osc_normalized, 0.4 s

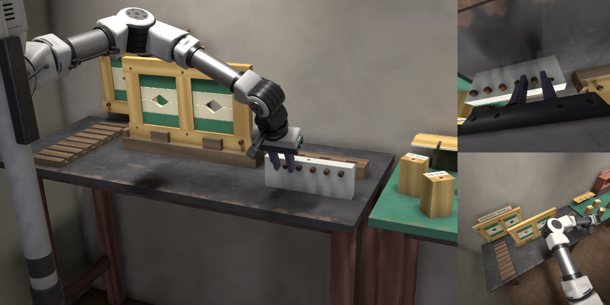R 686 -407 72, 45 0 -89, 0 100 0, 26. Base. Camera -528 -890 630, 82 43 -37, 45 -89 -4

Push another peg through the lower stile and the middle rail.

[0.000, 0.000, 0.000, 0.000, 0.000, 0.000, 0.97, 0.000, 0.000, 0.000]
